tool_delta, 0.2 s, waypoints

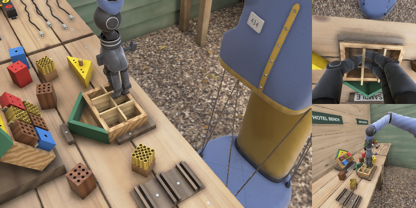R -126 713 752, 1 100 -4, 53 -4 -85, 0, tips 0 -13 176, 15 9 177, -15 9 178. Camera 797, 0 72 69, 100 -1 0

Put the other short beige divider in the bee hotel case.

R501499511500500500500t500525487i500482491m500481491
